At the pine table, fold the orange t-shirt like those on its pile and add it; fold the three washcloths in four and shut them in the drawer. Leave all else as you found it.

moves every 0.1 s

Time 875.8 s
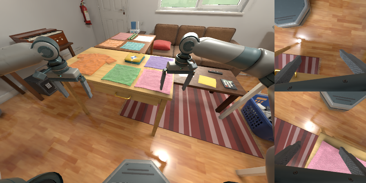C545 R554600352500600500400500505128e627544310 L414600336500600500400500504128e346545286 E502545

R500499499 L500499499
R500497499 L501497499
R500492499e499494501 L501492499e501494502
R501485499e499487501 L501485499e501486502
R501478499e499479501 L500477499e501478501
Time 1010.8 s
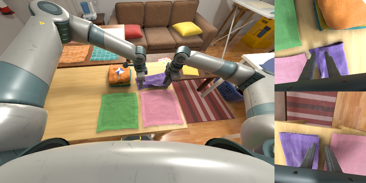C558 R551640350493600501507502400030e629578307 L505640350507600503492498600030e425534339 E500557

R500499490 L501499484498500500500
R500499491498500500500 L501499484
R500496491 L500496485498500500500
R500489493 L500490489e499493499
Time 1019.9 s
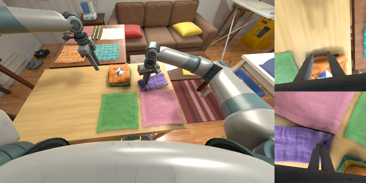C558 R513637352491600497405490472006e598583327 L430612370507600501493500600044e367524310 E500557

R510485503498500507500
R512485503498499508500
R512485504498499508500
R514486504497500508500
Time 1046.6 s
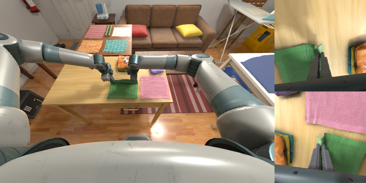C558 R490654374493595529499529404006e576578334 L446655374507595529499471596004e376547320 E500557

R501491477510500500500 L501490478511500500500
R501493477510501500500 L501492477511500500500
R500495477510501500500 L501495477511499500500
R501497477510500500500 L500497476510499500500
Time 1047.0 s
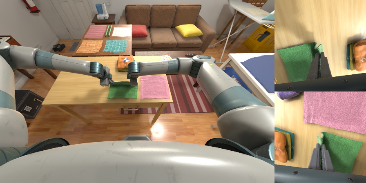C558 R490652367493591541498541409006e578579334 L446652367507591541499459591004e370550316 E500557

R501499477510500500500 L500499477511500500500
R501501477510500500500 L500501477511500500500
R500503478510501500500 L501503478511500500500
R500505479510501500500 L501505479510499500500e496521494
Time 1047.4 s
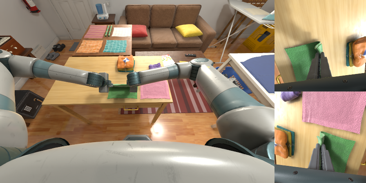C558 R490652359493586551498551414006e578583333 L446652359507585552499448586004e366557312 E500557

R500507482510500500500 L500507481510499500500
R501508483510500500500 L501508483510500500500
R501510484510500500500 L501509485510500500500
R501510486509501500500 L501510486509500500500
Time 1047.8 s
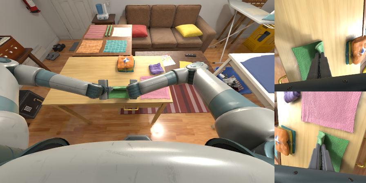C558 R490655354493579561498561421006e576589331 L446655353507579561498439579004e365565310 E500557

R501511488509501500500 L501511488509500500500
R500511490508500500500e491512496 L501511489509500500500
R500512491508500500500 L501511491509499500500
R500511493508500500500 L501511492508499500500
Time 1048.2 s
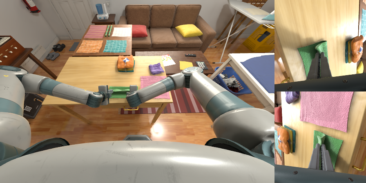C558 R489659351494573568497568427006e573594329 L446659350507573568498432573004e365574308 E500557

R501510494507500500500 L501510494507500500500
R501509495506500500500 L501509496507500500500
L500506497
hold
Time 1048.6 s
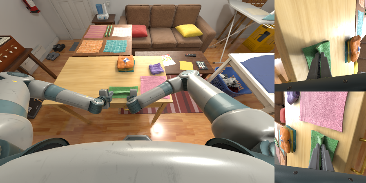C558 R489663349494567574497574432006e571598327 L446663348507567574497426567004e366580306 E500557

R501500499
hold
hold
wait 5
R501498501501500500511 L500497501500500500513
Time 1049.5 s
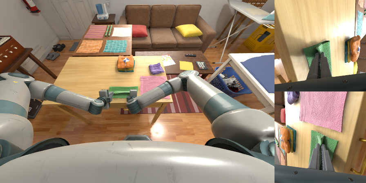C558 R489663349494567574497574433006e571598327 L446663348507567574497426567004e366580306 E500557

R501496502501500500525 L500495502500500500526
R501495504 L501494503
R501495502499500500500 L501495502
R501496497495500500500 L501496497495500500500e501489505
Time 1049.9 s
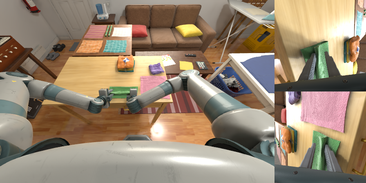C558 R490662350494567574497574433031e571597328 L446662349507567574497426567030e366579306 E500557

R501498490490500500500 L501498490490500500500e500484506
R501500486487500500500 L501500485487501501500e499480507
R500501484485500500500 L501501483486501501500
R500502483485499500500 L501501483485501500500
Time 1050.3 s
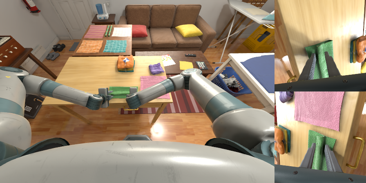C558 R490662346494576565497564424031e573596328 L446662345507576565498435576030e365574308 E500557

R501501483485499500500 L501501483485500500500
R501501482485500501500 L501501483485500500500
R501501482485500500500 L501501483485500500500
R500502483485500500500 L501501483485501500500
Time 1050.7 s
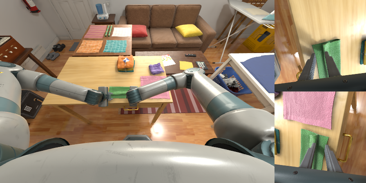C558 R489663340493588548498548412031e575595329 L446663339507587548498452587030e365568309 E500557

R500502483485499500500e505494502 L501501483484501500500
R501502483485499500500e506494502 L501501483484501500500
R501501483485499500500e506494502 L501501483485500501500
R502501483485500500500 L501501483485500501500
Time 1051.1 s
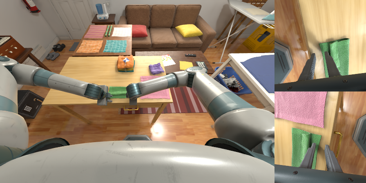C558 R489664335493594534499534406031e576593329 L446664334507594534499466594030e365562311 E500557

R501500484485500500500 L501500483485501501500
R501495487487500500500 L500495486486501500500e505479507
R500488490488500500500 L500489490488501500500
R500481492488499501500 L501482492488500500500
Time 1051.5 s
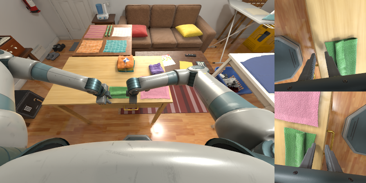C558 R489662330493598516499516401031e578591329 L446662329507598516500484599030e367556313 E500557

R500478492487499501500 L501478493487500500500
R501479493487499500500 L501478493487500500500
R501481494489500500500 L501480494489500500500
R501487496493500500500 L501487495492500500500
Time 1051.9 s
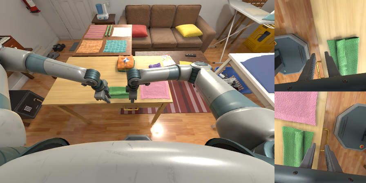C558 R489655328493600502499502400031e579587331 L445655327507600502500498600030e367548314 E500557

hold
L501497498
hold
R501499499
hold
